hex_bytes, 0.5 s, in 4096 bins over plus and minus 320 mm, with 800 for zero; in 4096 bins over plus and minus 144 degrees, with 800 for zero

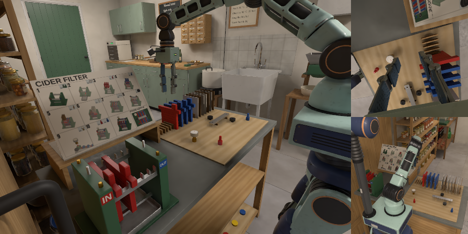R -42 211 878, -2 100 -3, -74 0 67, 48. Base. Camera 486, -2 38 93, 100 4 0

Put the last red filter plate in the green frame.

5ED93592A8047EE7FAA69800800800
